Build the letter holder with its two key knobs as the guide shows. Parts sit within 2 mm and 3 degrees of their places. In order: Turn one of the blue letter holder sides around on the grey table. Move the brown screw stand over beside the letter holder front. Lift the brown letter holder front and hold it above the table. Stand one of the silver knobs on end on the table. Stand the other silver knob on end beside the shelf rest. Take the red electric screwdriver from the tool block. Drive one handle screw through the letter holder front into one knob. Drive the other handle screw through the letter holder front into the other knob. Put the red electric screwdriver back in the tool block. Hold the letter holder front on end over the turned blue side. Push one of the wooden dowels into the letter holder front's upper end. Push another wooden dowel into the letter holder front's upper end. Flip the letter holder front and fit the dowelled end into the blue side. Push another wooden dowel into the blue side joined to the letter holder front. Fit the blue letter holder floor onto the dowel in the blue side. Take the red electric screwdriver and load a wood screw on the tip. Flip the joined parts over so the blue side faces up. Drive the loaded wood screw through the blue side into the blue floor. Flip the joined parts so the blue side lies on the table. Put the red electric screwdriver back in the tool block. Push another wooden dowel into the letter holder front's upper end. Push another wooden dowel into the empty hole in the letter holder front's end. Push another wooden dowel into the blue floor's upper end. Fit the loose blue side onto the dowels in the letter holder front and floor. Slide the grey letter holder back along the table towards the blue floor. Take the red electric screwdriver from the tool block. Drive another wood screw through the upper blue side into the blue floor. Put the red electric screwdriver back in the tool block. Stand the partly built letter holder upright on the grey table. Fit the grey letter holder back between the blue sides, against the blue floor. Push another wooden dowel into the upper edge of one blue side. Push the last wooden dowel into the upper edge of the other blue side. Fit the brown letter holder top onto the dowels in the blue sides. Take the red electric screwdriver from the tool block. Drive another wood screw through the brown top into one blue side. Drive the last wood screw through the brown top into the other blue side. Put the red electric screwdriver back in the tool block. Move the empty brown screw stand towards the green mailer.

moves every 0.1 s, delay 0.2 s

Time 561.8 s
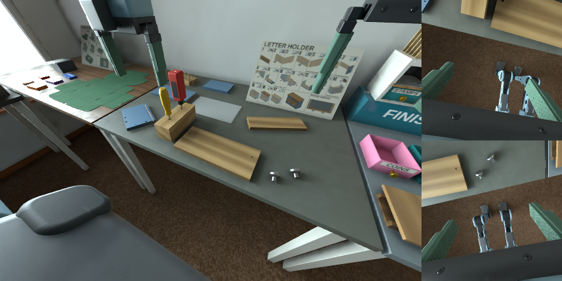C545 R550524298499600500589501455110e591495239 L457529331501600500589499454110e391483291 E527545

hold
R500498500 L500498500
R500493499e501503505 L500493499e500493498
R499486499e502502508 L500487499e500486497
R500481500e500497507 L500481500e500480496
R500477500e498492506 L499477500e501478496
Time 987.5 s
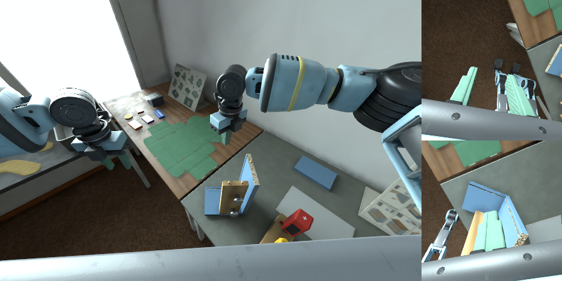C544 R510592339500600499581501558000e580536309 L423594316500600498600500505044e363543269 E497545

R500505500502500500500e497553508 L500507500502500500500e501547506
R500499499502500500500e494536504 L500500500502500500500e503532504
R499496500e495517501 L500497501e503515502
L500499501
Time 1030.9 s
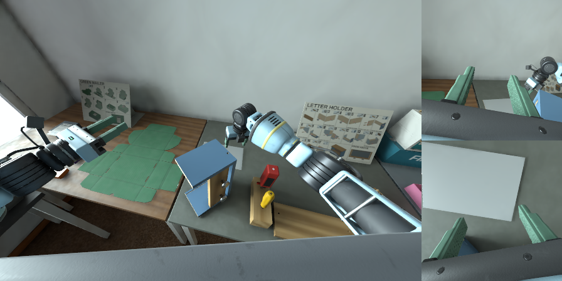C545 R527632377497598517599500514080e572582304 L425564340553500585585500447052e351567230 E497545

R502487497
R503473494499501500500
R505461491499502500500
R506457488499502500500
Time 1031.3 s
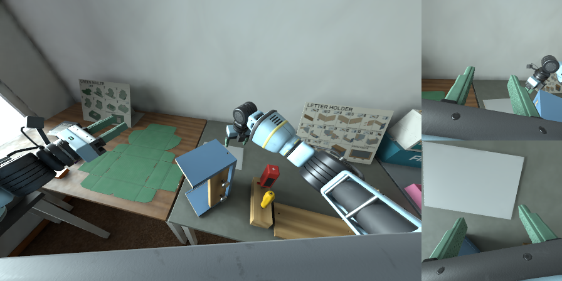C545 R528628376497598517599500514080e573581304 L425564340553500585585500447052e352567230 E497545

R507454487499503500500
R508456484498503500500
R512465475497505500500e521486499
R517476466496507500486e534484495
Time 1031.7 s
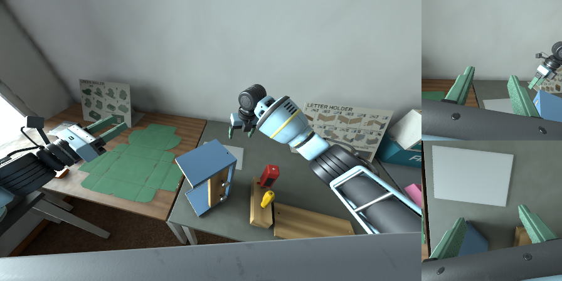C545 R531607370498599516600501509080e579575306 L425564340553500585585500447052e351567230 E497545

R521488459495508500500e541483490
R522497455494508500500e543483485
R522500454495508500500e543481482
R522502453494509500500e541481480
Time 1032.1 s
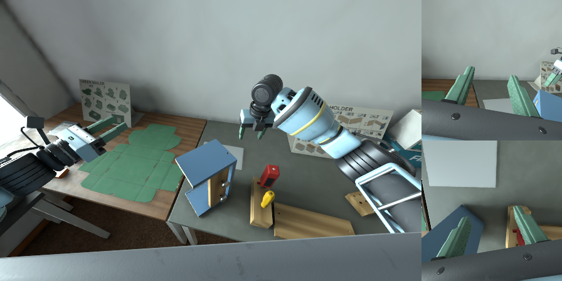C545 R538600356500599511600500499066e591570303 L425564340553500585585500447052e351567230 E497545

R522503453494509501500e537488479
R521503456495509501500e531496477
R518504463495507501500
R513502473496505500500
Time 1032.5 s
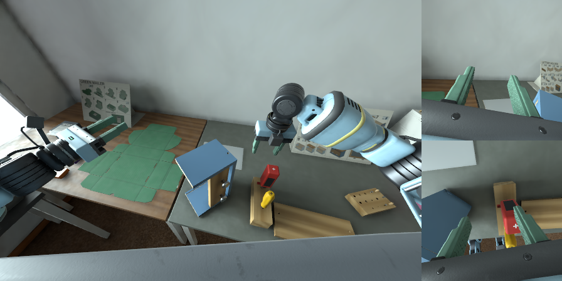C545 R547600336500600504599500487066e608563295 L425564340553500585585500447052e352567230 E497545

R506504485
R501501496499501500500
R500500500
hold
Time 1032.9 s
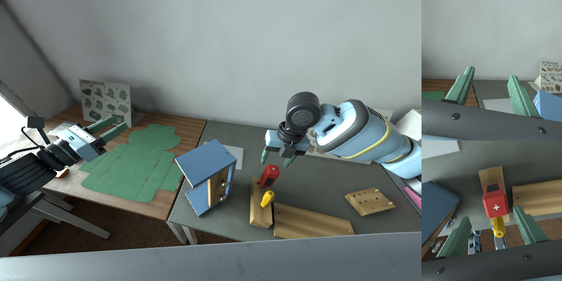C545 R551601326500600500598500481066e615563288 L425564341553500585585500447052e351567231 E497545

hold
hold
hold
R501499500
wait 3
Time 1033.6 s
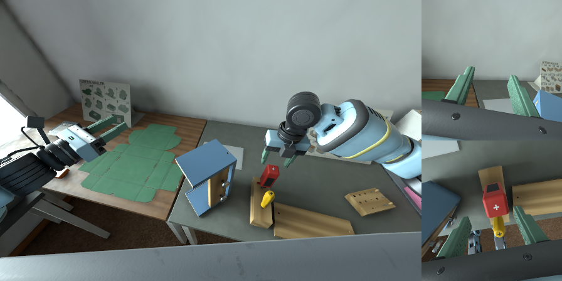C545 R552601326500600500598500480066e616563288 L425564341553500585585500447052e352567230 E497545

R502512501500500500494
R504525501
R505535501500499500500
R503539500
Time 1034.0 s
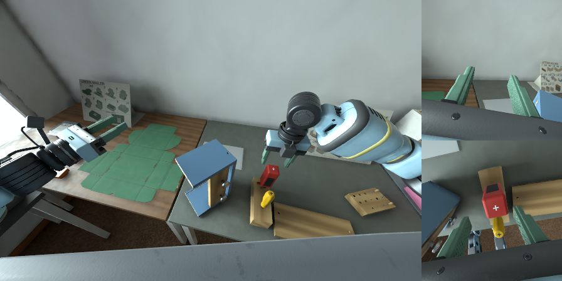C545 R552605326500600500598500480060e616565287 L425564341553500585585500447052e352567231 E497545

R501540500
R500538500
R500530500
R500521500
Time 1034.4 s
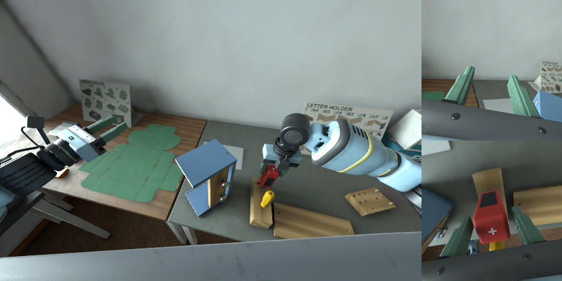C545 R553619326500600500598500481060e617570284 L425564341553500585585500447052e351567231 E497545

R500511501
hold
hold
hold
